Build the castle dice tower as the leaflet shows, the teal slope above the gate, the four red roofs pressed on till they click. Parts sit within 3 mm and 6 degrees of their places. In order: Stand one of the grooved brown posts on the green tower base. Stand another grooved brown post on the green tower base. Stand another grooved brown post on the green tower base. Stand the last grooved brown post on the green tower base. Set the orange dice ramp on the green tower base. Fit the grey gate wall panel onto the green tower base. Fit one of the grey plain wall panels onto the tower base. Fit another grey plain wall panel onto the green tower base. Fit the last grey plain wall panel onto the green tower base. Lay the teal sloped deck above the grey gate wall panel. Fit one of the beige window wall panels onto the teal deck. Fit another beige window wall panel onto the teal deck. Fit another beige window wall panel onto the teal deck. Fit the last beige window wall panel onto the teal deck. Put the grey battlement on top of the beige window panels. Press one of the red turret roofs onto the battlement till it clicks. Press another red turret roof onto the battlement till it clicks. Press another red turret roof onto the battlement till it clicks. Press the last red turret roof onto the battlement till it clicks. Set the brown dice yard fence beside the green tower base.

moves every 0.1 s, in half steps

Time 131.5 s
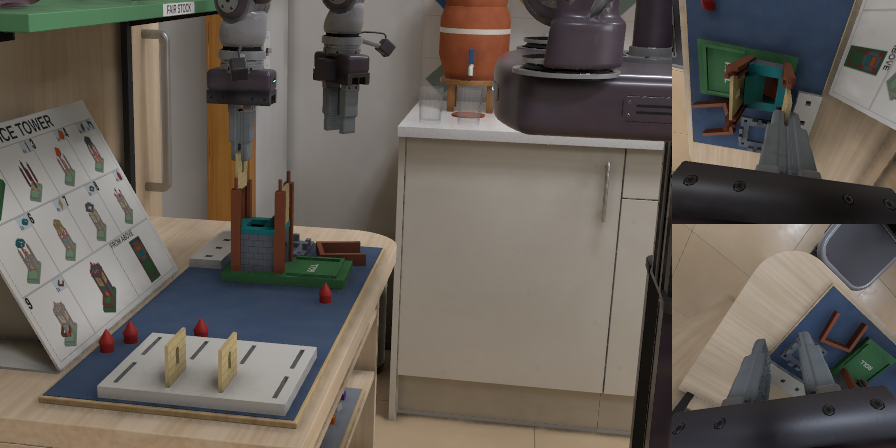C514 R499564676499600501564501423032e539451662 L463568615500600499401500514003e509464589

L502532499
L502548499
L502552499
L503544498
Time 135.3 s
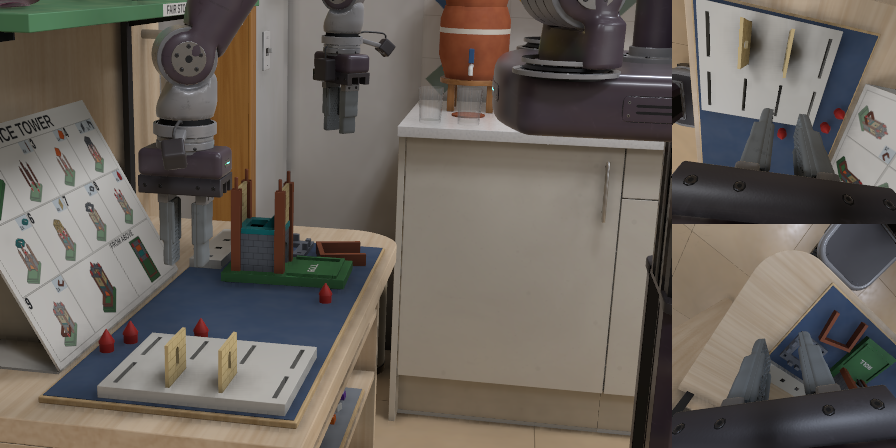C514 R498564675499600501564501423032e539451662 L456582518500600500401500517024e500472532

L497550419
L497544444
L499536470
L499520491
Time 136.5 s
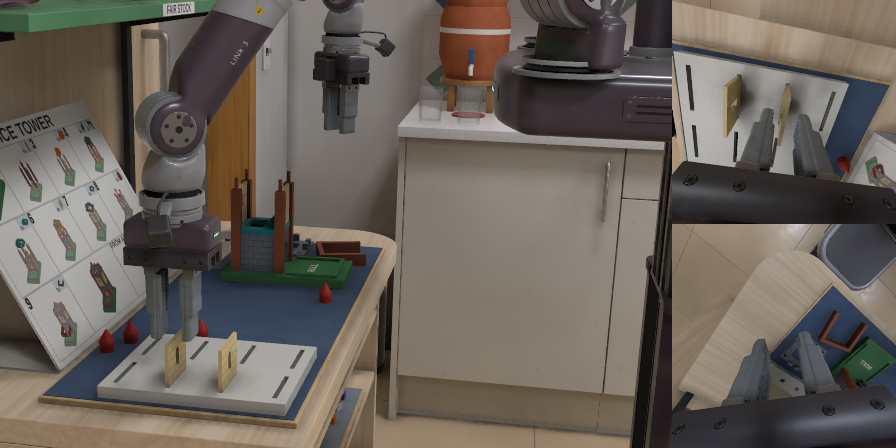C514 R498564675499600501564501423032e539451662 L455597506501600500402501518024e498488524

L504518502
hold
hold
L503496501500500500476
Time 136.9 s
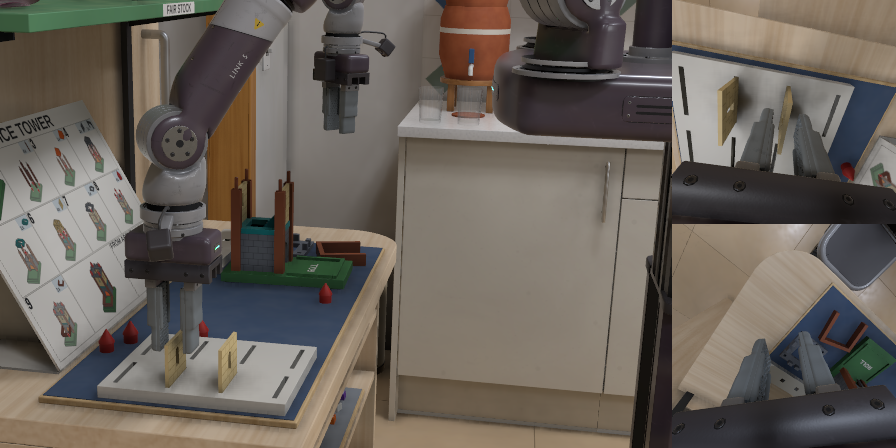C514 R498564675499600501564501423032e539451662 L456600506501600500402501518024e498490524

hold
hold
hold
hold
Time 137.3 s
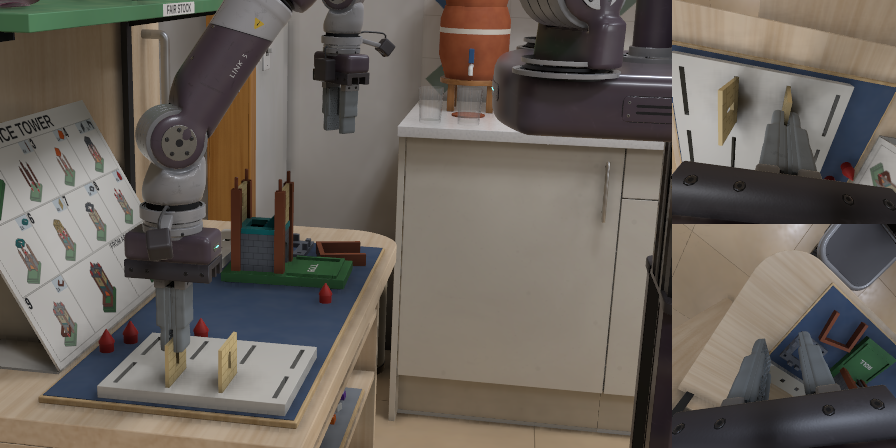C514 R498564675499600501564501423032e539451662 L455600506501600500402501518003e498490524

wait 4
L504498502
hold
hold
hold
L503480501
L502464503
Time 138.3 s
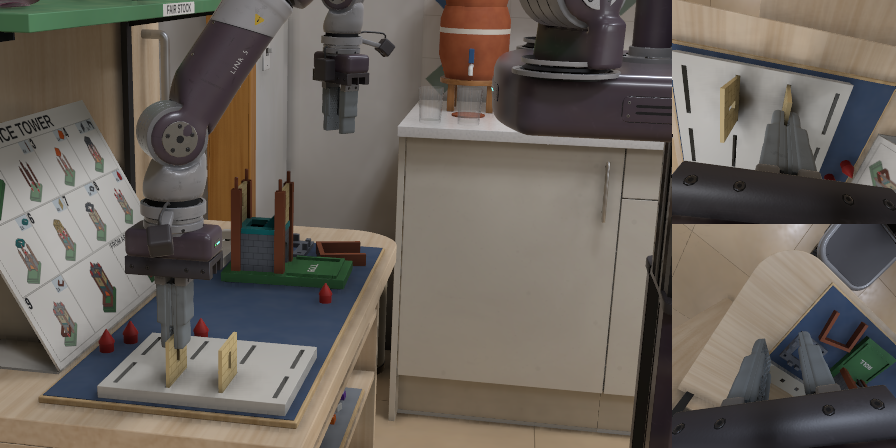C514 R498564675499600501564501423032e539451662 L456598506501600500402501518003e498489524

L504460514500494500500
L506466531500486500500
L510470552500476500500
L512470572500470500500
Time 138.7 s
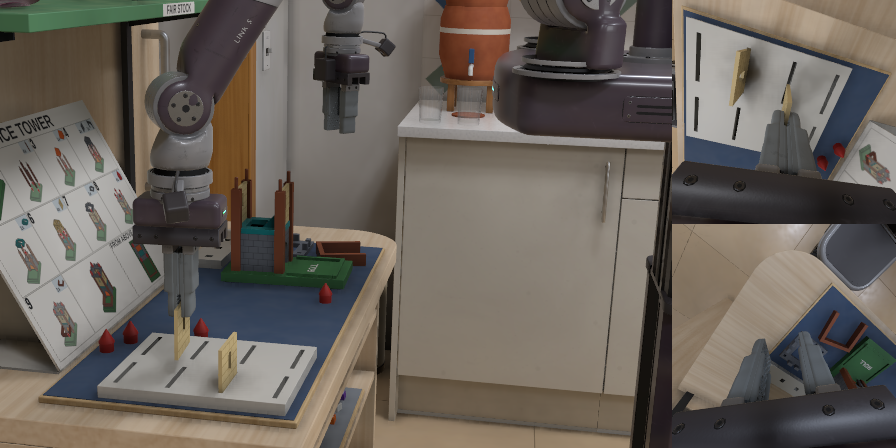C514 R498564675499600501564501423032e539451662 L457592514500600500400500505003e498481528

L513468582500464500500
L515468586502462499500
L515466586502460499500
L515466586502460499500
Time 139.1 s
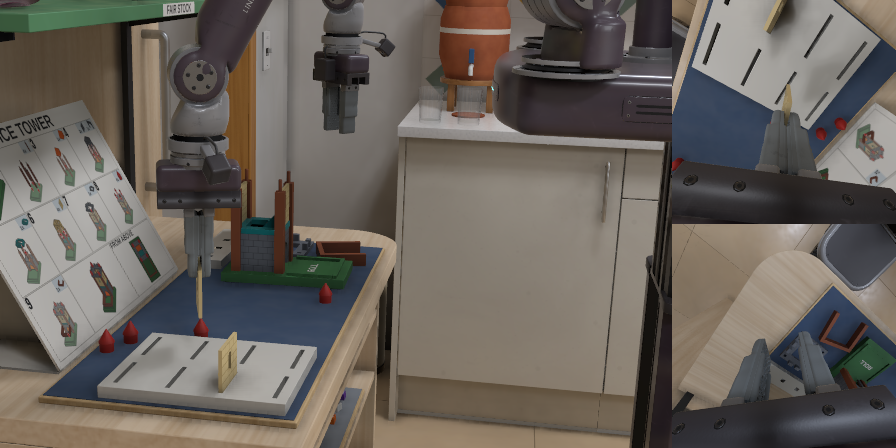C514 R498564675499600501564501423032e539451662 L459585531500600500402500478003e499472538

L515466589500460500500
L515468589502460499500
L514468587503460501500
L515468586503462501500
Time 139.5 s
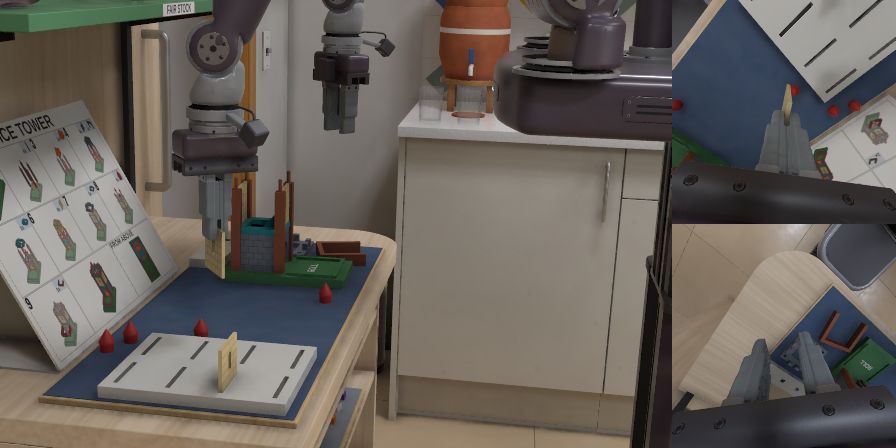C514 R498564676499600501564501423032e539451662 L462579547500600500411500454003e502464549

L514466587502462499500
L514466587502460499500
L514466587500460500500
L515468586500460500500
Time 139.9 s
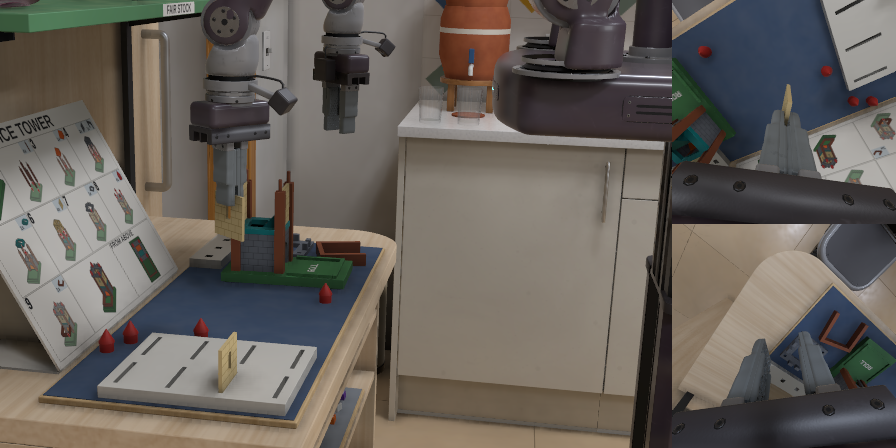C514 R498564676499600501564501423032e539451662 L465572567500600499430499429003e505458561

L515468586502462499500
L514466587503460501500
L515466589502460499500
L514468587502460499500
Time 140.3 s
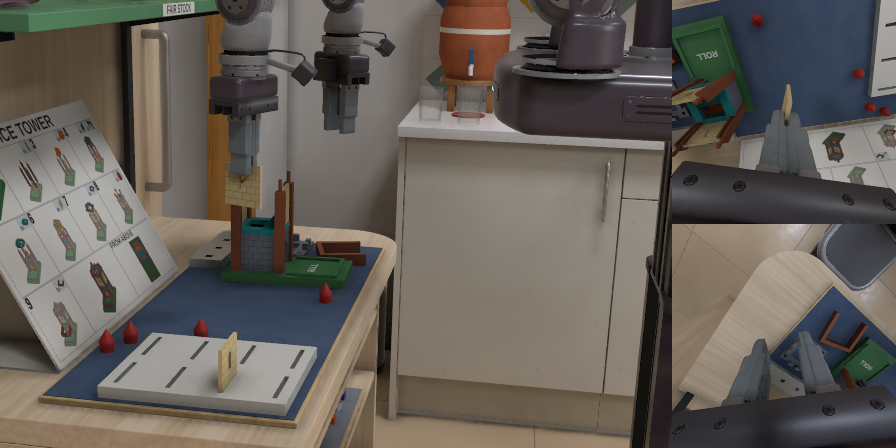C514 R499564676499600501564501423032e539451662 L468566585500600499453499412003e510454571

L514468587502460499500
L513468585502462499500
L513470578502466499500
L512476567500470500500
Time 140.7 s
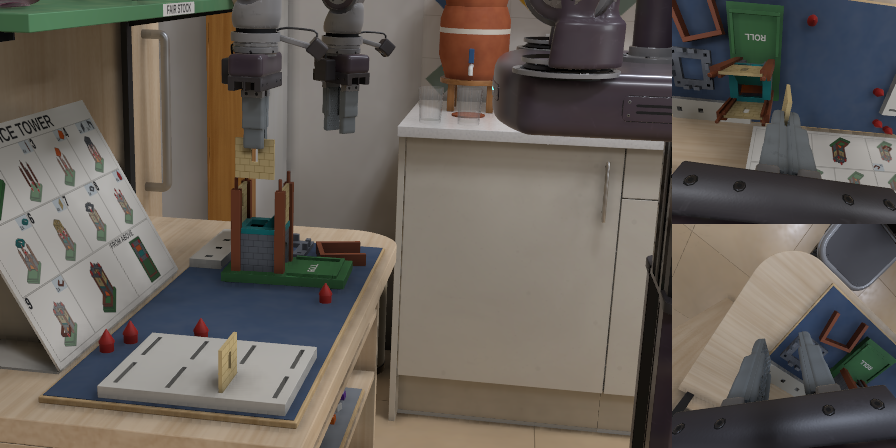C514 R499564676499600501564501423032e539451662 L470560601500600499477499403003e514453579

L508492546500478500500
L506504526503486501500
L503506510503494501500
hold
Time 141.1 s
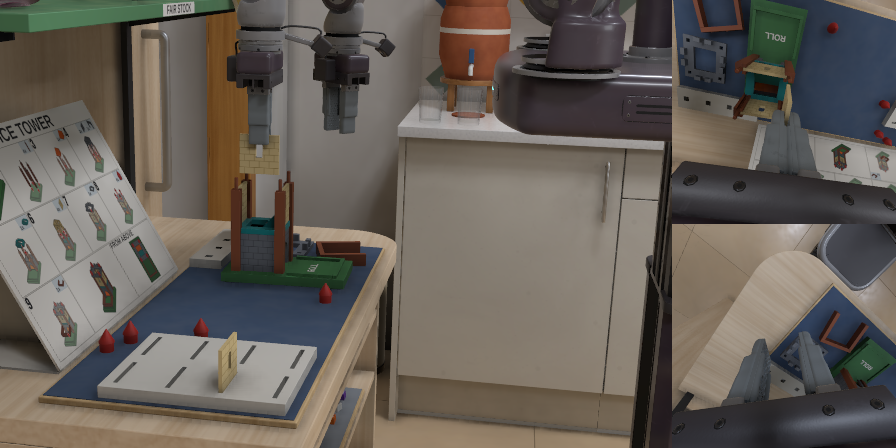C514 R498564676499600501564501423032e539451662 L471560607500600499486499401003e514453583

hold
hold
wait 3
L501500497
hold
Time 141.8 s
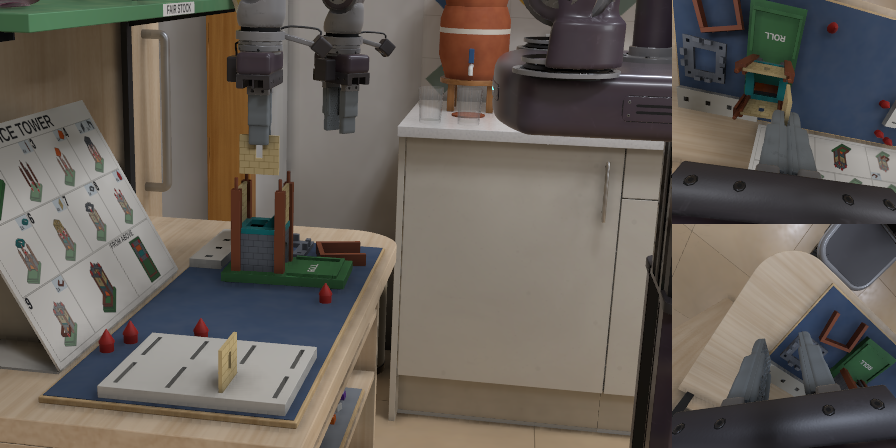C514 R499564676499600501564501423032e539451662 L471560606500600499486499401003e514454583

L501498497
hold
hold
L503500498
L503504498
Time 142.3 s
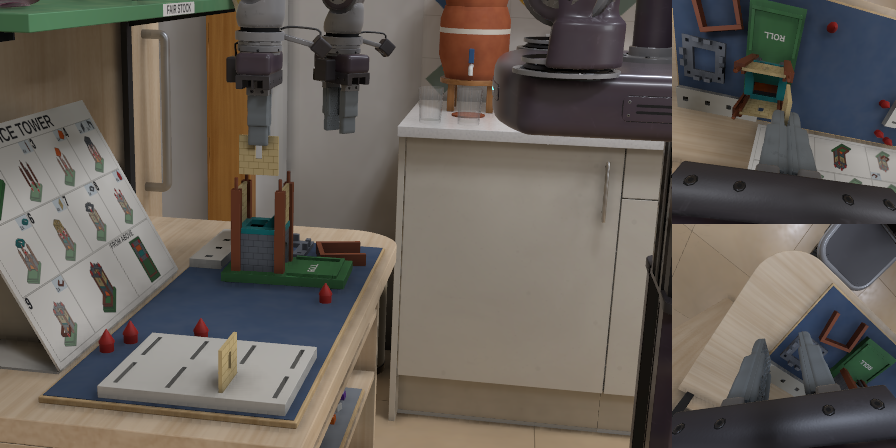C514 R499564676499600501564501423032e539451662 L471560606500600499486499401003e514454583

L502506499
L501508497
L501508497501500502500
L502508499
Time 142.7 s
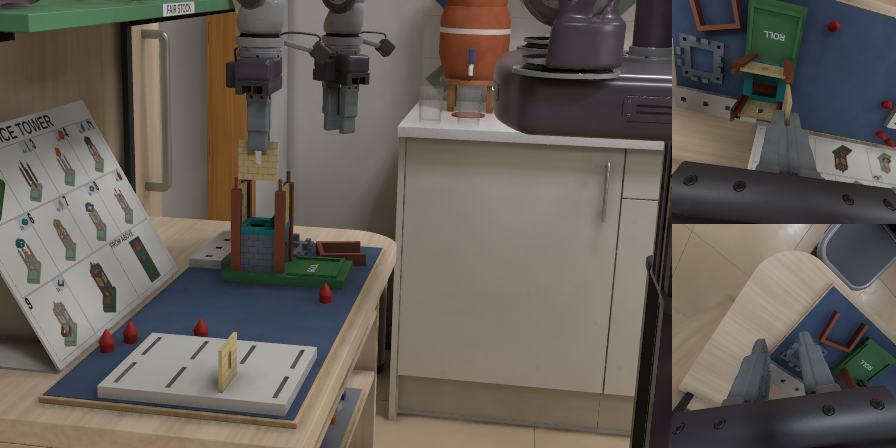C514 R498564676499600501564501423032e539451662 L470562606500600500486500401003e514455583

L503508498
L503510498
L502510499
L502508499
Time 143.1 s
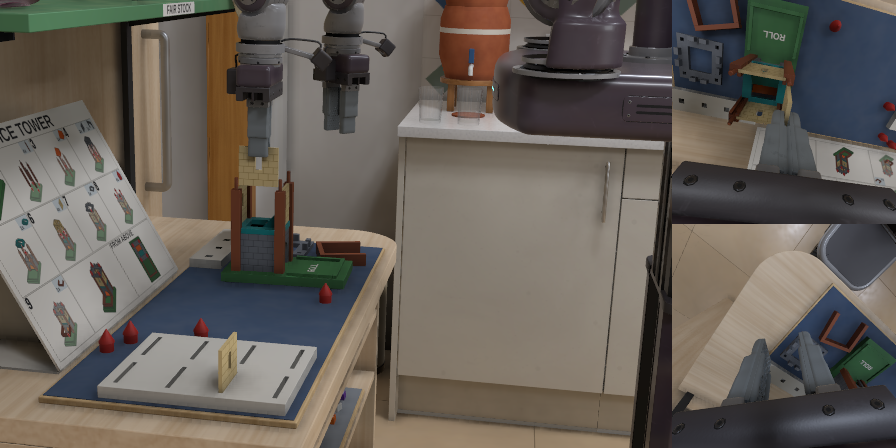C514 R499564676499600501564501423032e539451662 L470565606500600500486500401003e513456584

L502508499
L503508498
L502508499
L502508499
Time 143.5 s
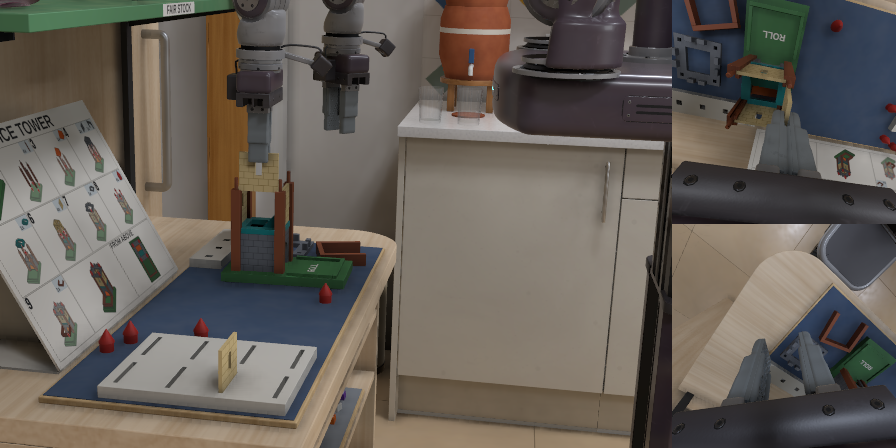C514 R499564676499600501564501423032e539451662 L471566606500600500486500401003e512457584

L502506499
hold
hold
hold
L501514497
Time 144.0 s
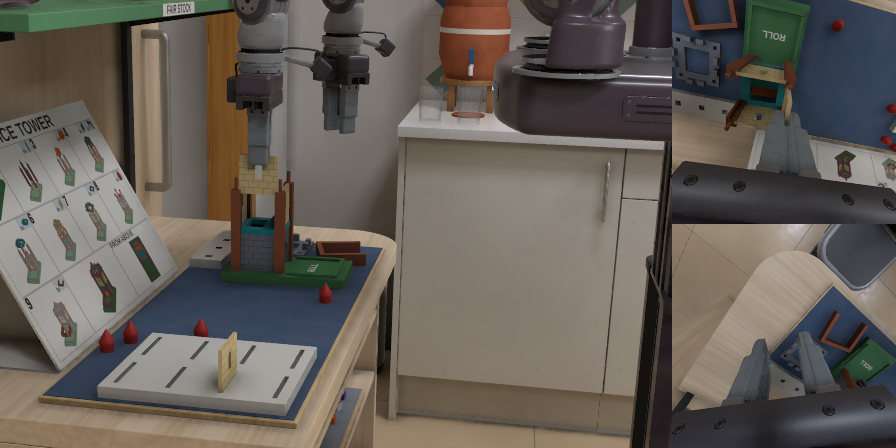C514 R499564676499600501564501423032e539451662 L471567606500600500486500401003e512458584

L501532497
L502548499
L502552499
L503544498
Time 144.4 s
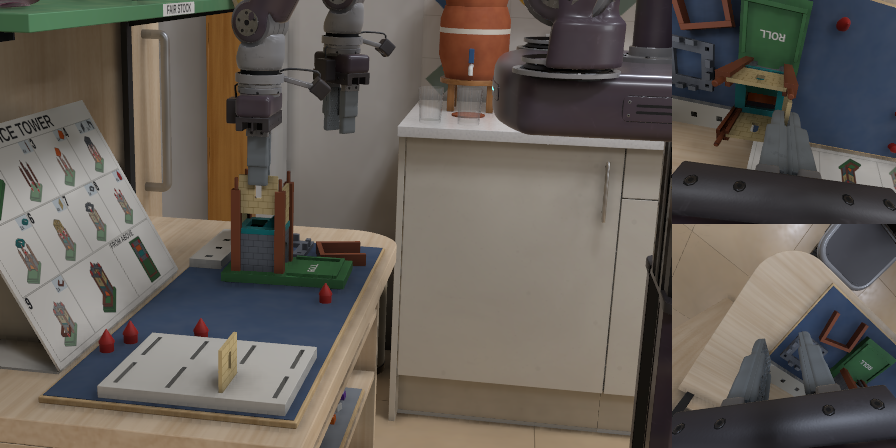C514 R498564676499600501564501423032e539451662 L470576606500600500486500401003e509464586

L503528498
L503512498
hold
L502498499
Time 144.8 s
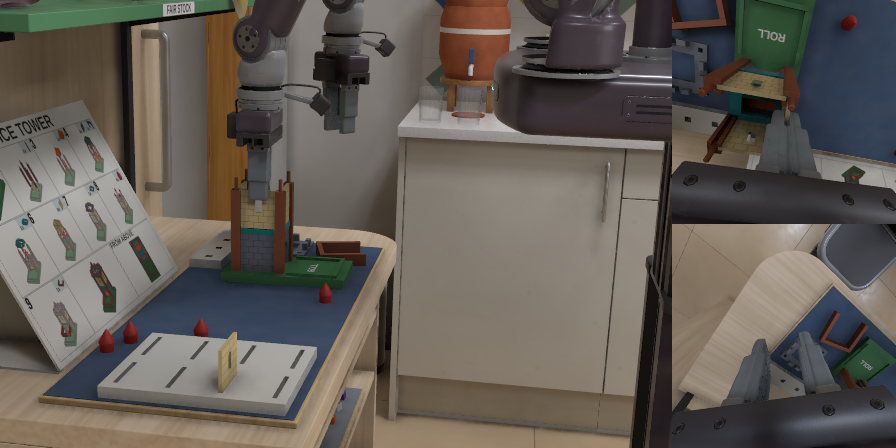C514 R499564676499600501564501423032e539451662 L471580606500600500486500401003e508467586

hold
L502498499500500500513
hold
hold
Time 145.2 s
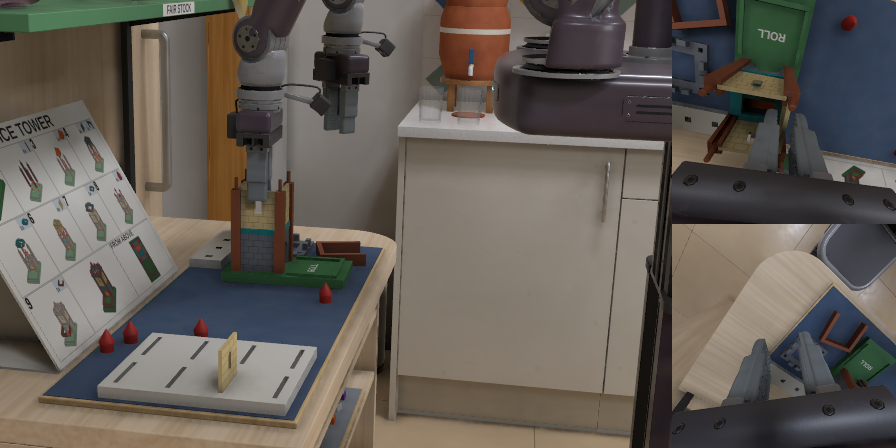C514 R498564676499600501564501423032e539451662 L471580606500600500486500401016e508467586

hold
hold
hold
hold
L501480497
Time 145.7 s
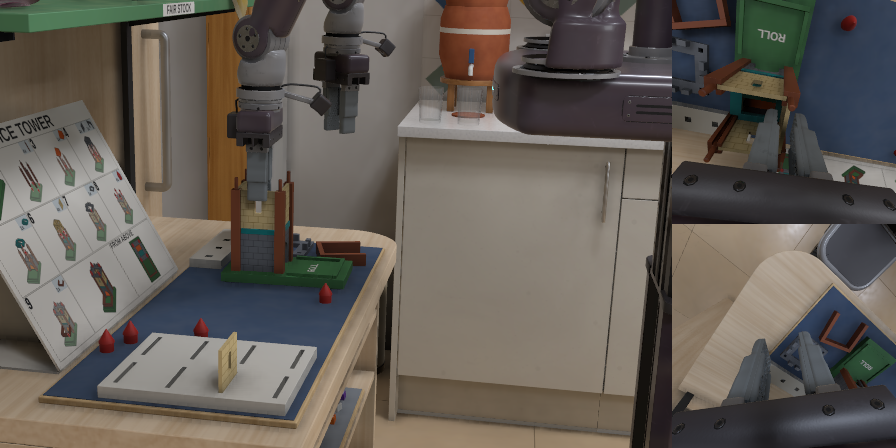C514 R499564676499600501564501423032e539451662 L471580606500600500486500401016e508467586

L501462497
L501450495500498500500
L502454487500496500500
L502472468500488500500
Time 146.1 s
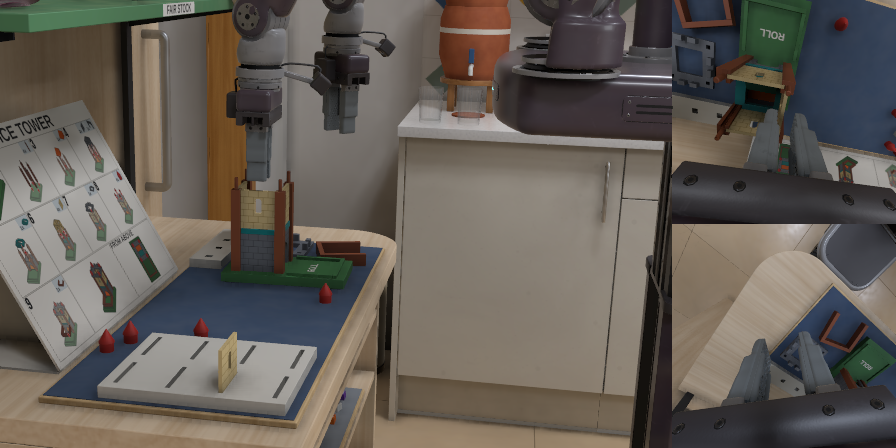C514 R499564676499600501564501423032e539451662 L470572605499600500487500401016e510461584

L502494448499478498508
L502508427499470498500
L501514414500464500500
L502516408500462500500
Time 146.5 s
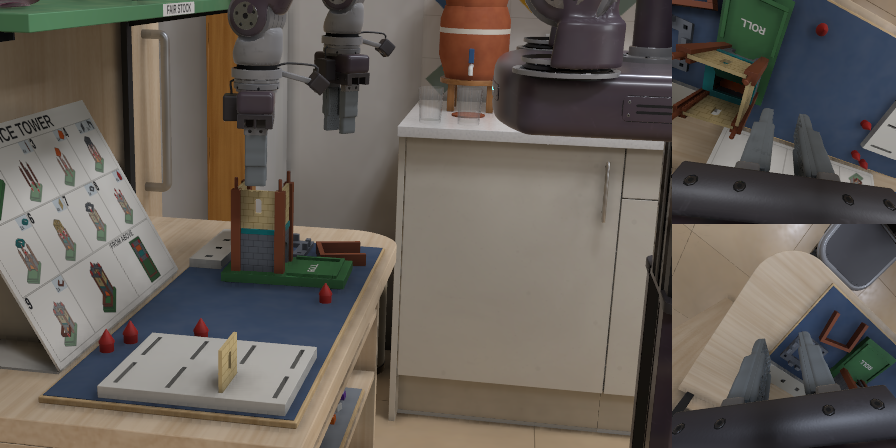C514 R498564676499600501564501423032e539451662 L470573592500600500507500400024e509459577

L502514408500460500500
L502514408500460500500
L503516406498460501500
L503516406498462501500
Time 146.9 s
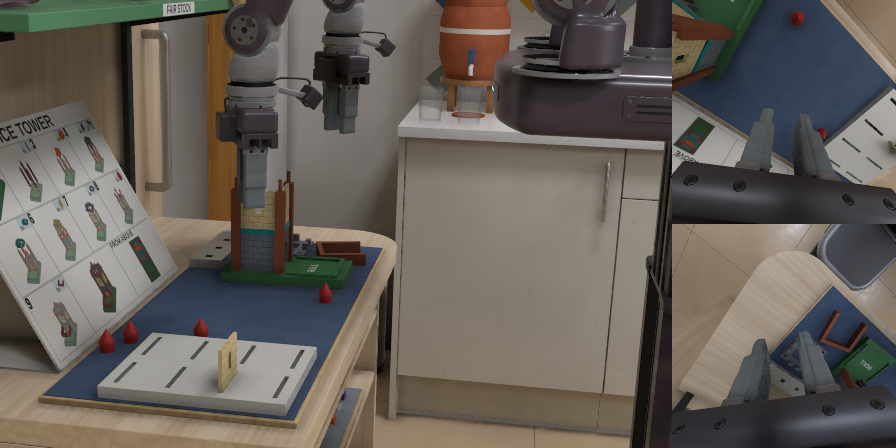C514 R499564676499600501564501423032e539451662 L470576573500600500535500406024e507459566

L502516408500462500500
L501516407500460500500
L501514407497460499500
L502514408497462499500
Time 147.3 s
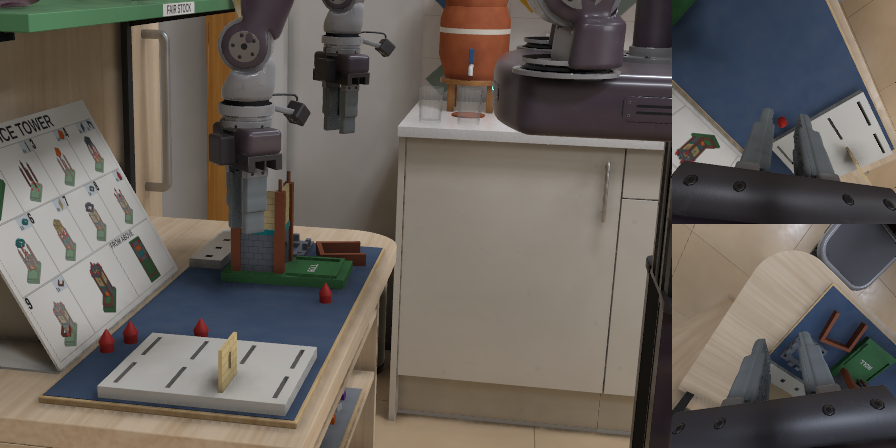C514 R498564676499600501564501423032e539451662 L470579554501600500560500420024e505461554

L502514408498462501500
L502516408498460501500
L501516407498460501500
L501514407500460500500
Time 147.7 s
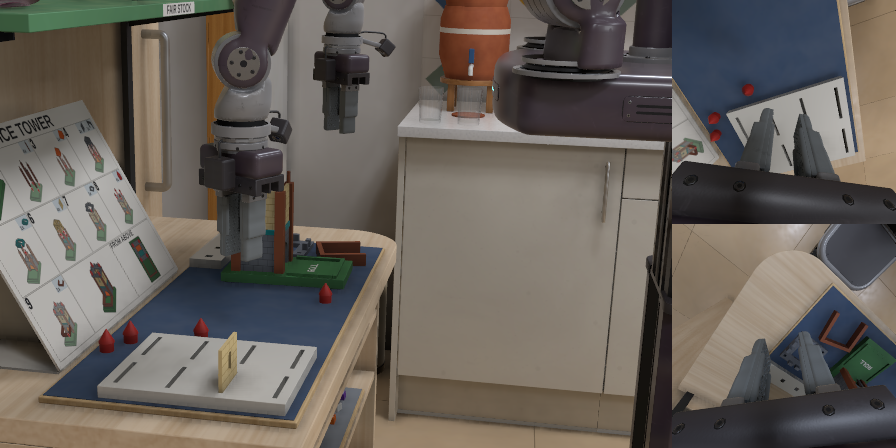C514 R499564676499600501564501423032e539451662 L471583537501600500578500437024e504464541

L501514407500462500500
L502514408497462499500
L501514411497462499500
L501516414498462501500
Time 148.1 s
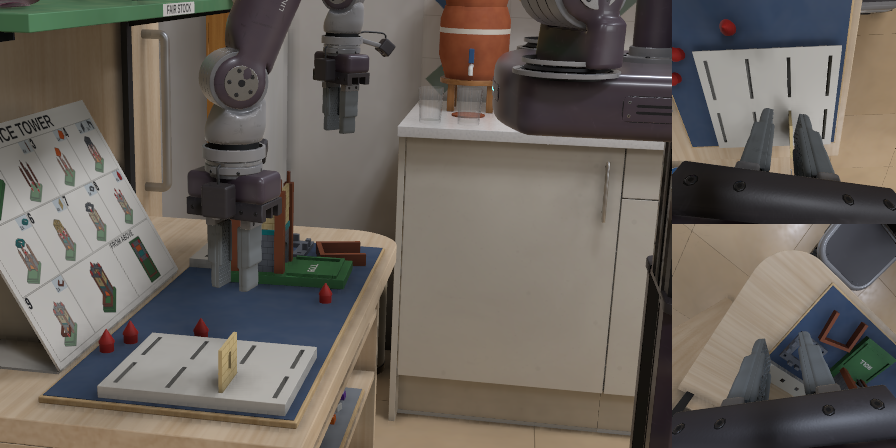C514 R498564675499600501564501423032e539451662 L471586516501600501593499464024e504469529

L501518423498466501500
L502524443498476501500
L501524467498486501500
L501516486
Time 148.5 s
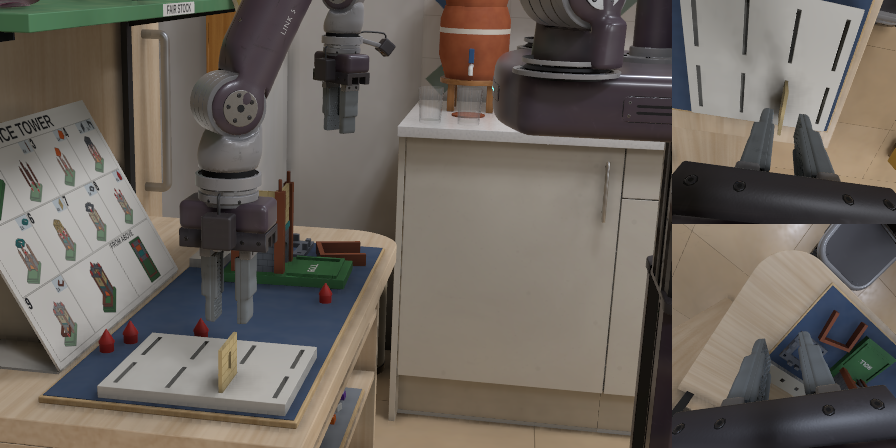C514 R498564675499600501564501423032e539451662 L471591504501600501598499481024e505476521

hold
L502498503
hold
hold
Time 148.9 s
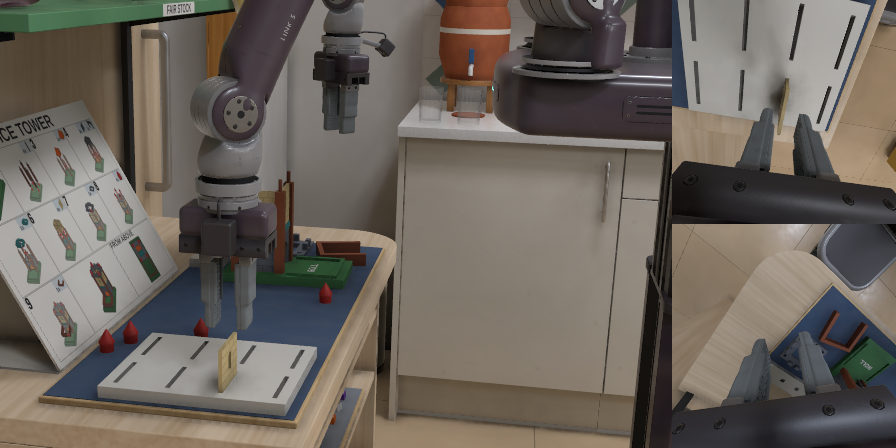C514 R498564675499600501564501423032e539451662 L470592503500600500598500482024e505476521

hold
L501498502
L502498503
hold
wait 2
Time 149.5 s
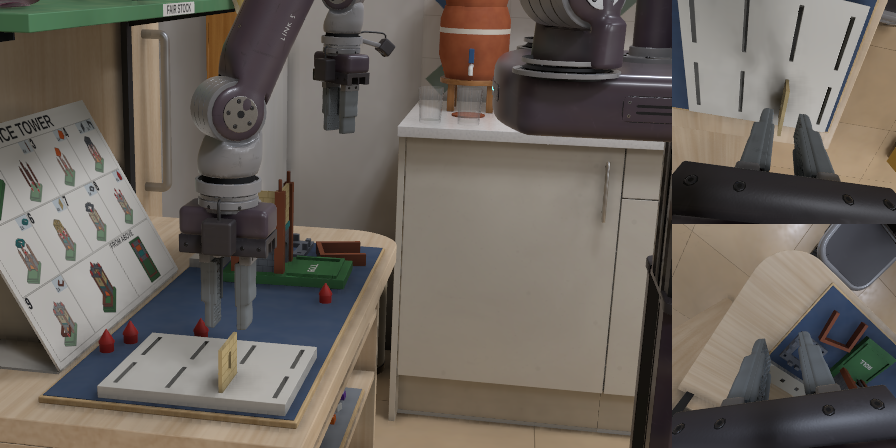C514 R498564675499600501564501423032e539451662 L470592504501600500598500482024e505476521

L501514502
L501530502
L503538501
L502532499500500500500
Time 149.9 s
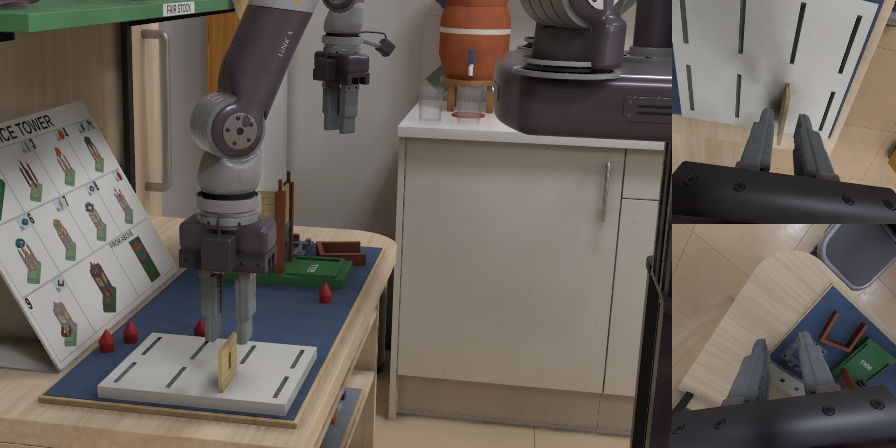C514 R498564675499600501564501423032e539451662 L470597504501600500598499482024e503481520

L503518501
hold
hold
L503498501500500500476
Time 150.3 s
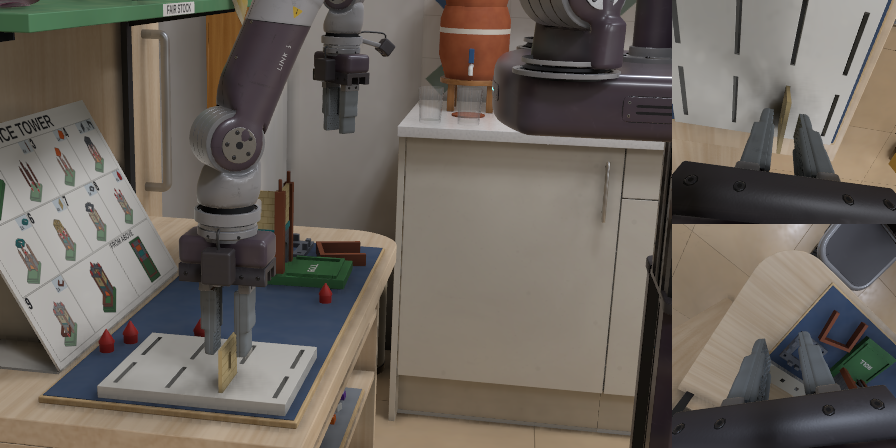C514 R498564675499600501564501423032e539451662 L470600504501600500598499482024e503483520

hold
hold
hold
hold
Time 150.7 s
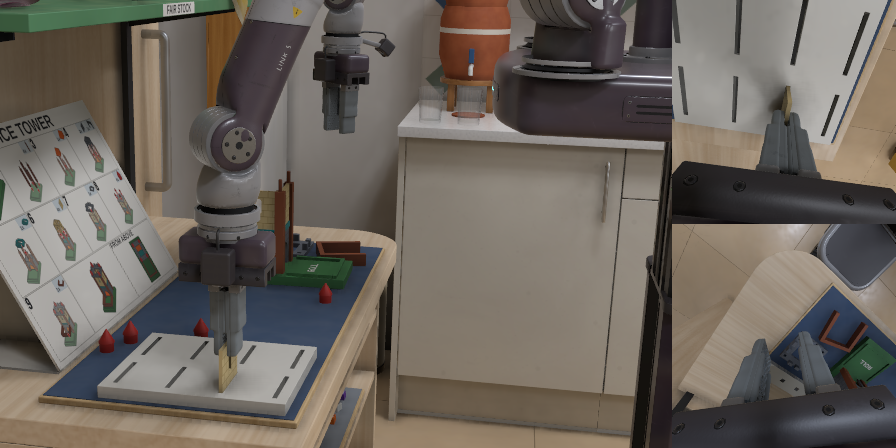C514 R498564675499600501564501423032e539451662 L470600504501600501598499482003e503483520

hold
L503482501
L502464503
L503454517500506500500
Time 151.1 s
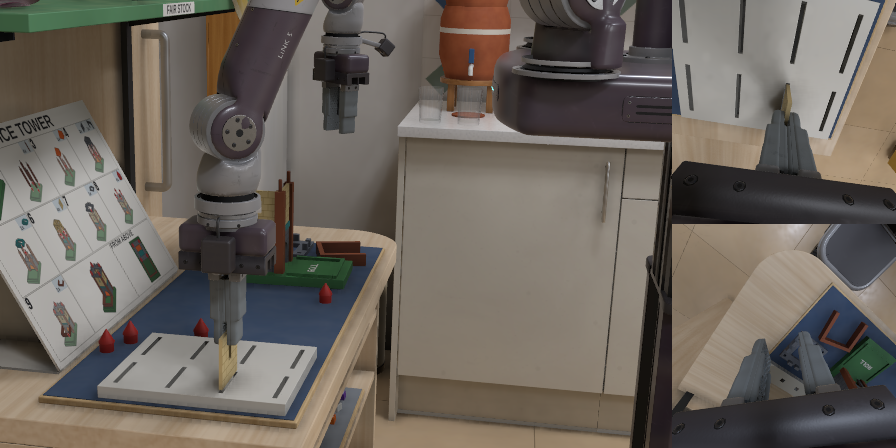C514 R498564675499600501564501423032e539451662 L470596504501600500598499482003e503480521

L505450532500514500500
L505442553500524500500
L506436573500530500500
L505430585502536499500
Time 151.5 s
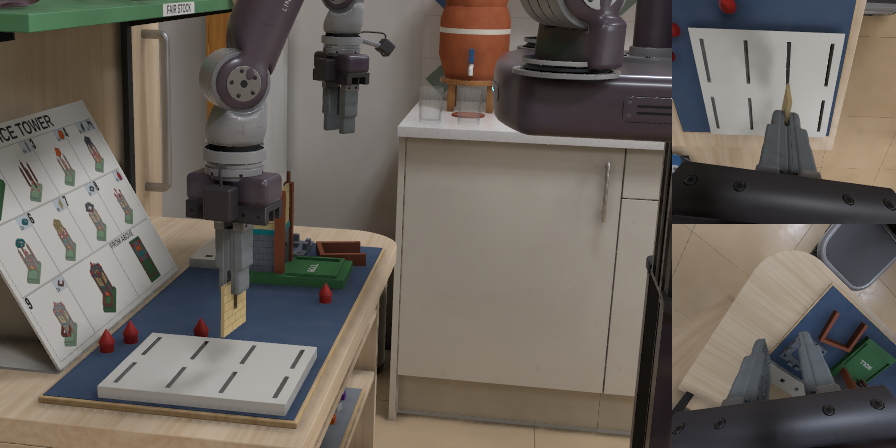C514 R498564675499600501564501423032e539451662 L471584516500600500594500465003e505469528

L506428587502538499500
L507428588502538499500
L508430590502538499500
L507440591502538499500
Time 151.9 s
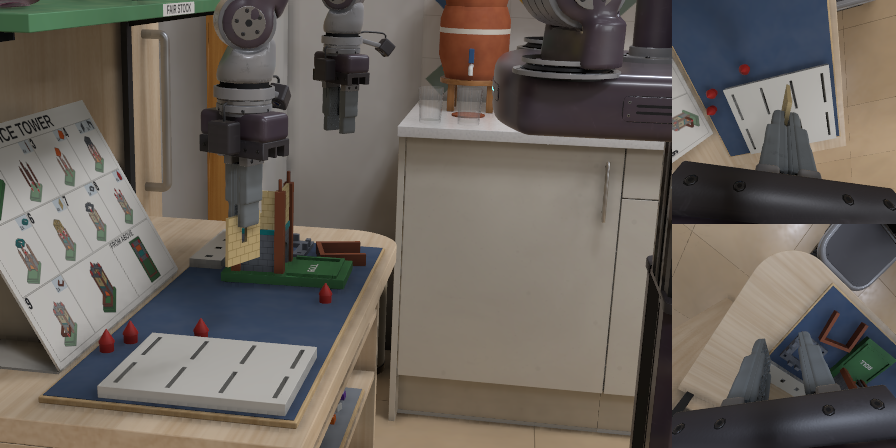C514 R499564675499600501564501423032e539451662 L472570534500600500581500441003e510455540

L504448595502538499500
L504460602502538499500
L504470606502538499500
L503482609502538499500
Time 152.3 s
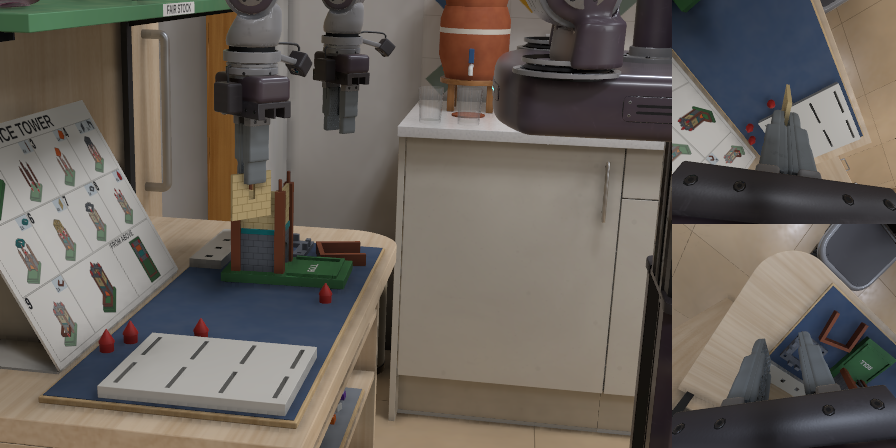C514 R498564676499600501564501423032e539451662 L473562554501600500562499421003e513449553

L502488610502538499500
L501490613502538499500
L501492613502538499500
L501492613503538501500
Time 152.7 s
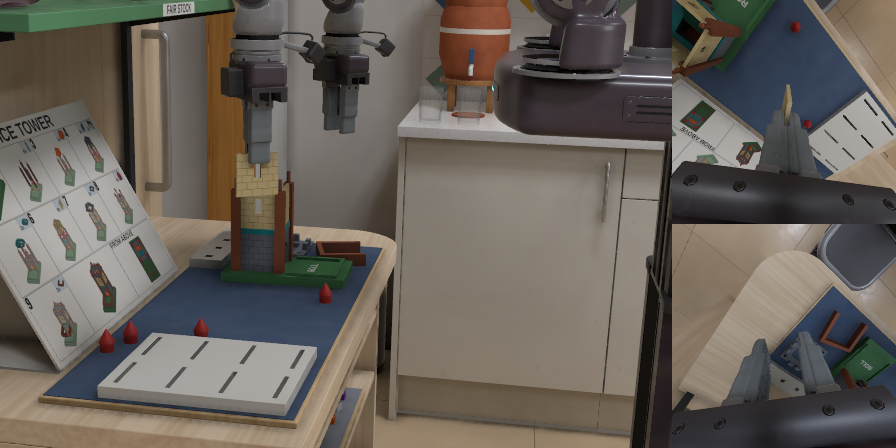C514 R498564676499600501564501423032e539451662 L473561577501600499539499408003e514448566

L503492612502538499500
L502490610500538500500
L503490612500538500500
L503492612503538501500
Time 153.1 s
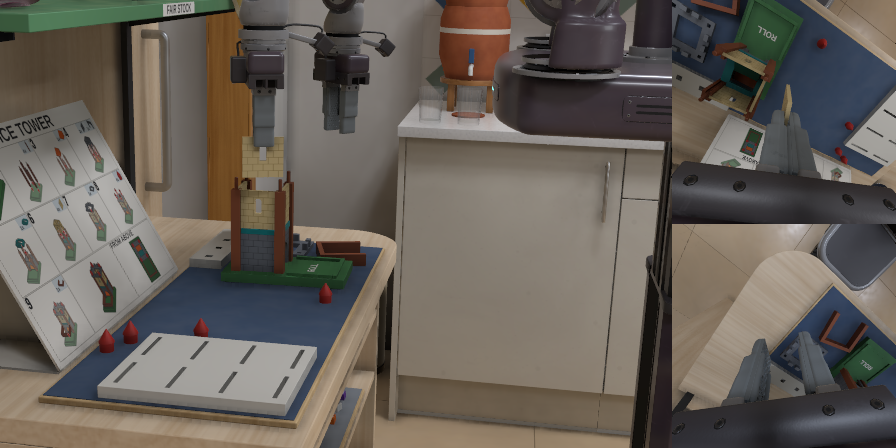C514 R499564676499600501564501423032e539451662 L473559597501600498516498401003e516451578

L502492610503536501500
L501494601503534501500
L500496588502530499500
L501504562502522499500
